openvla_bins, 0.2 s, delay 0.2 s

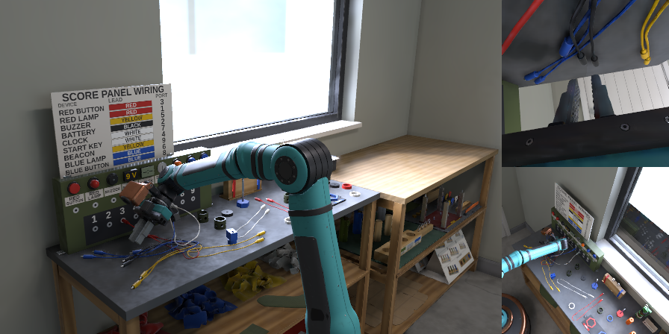R -352 221 1365, -44 79 -43, 83 17 -54, 18. Camera 1508, 1 -96 -28

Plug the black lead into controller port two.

121 137 122 128 127 128 41
